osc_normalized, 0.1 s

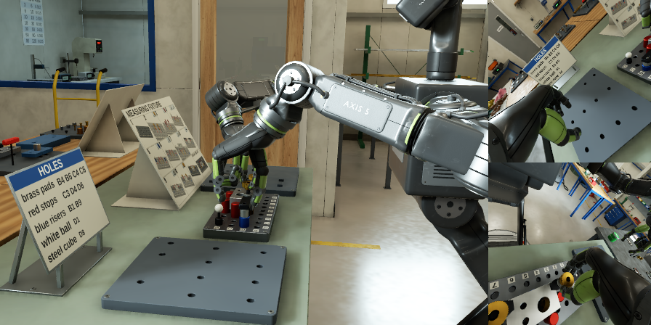R 448 65 96, 0 0 -100, -68 74 0, 25, tips 15 27 124, 24 66 125, 6 67 126, -10 43 56, -22 42 51. L 423 386 156, 0 0 -100, -99 17 0, 28, tips 15 -17 124, 15 -77 125, 6 -43 75, -10 -40 66, -22 -39 60. Base. Camera 296 1172 399, 14 -96 -22, -99 -15 2

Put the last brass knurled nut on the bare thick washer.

[-0.001, -0.001, -0.012, 0.000, 0.000, 0.000, 0.79, 0.000, 0.000, 0.000, 0.000, 0.000, 0.000, 0.000, 0.000, 0.000, 0.000, 0.000, 0.000, 0.000, 0.000, 0.000, 0.000, 0.000, 0.000, 0.000, 0.000, 0.000, 0.41, 0.000, 0.000, 0.000, 0.000, 0.000, 0.000, 0.000, 0.000, 0.000, 0.000, 0.000, 0.000, 0.000, 0.000, 0.000, 0.000, 0.000, 0.000]
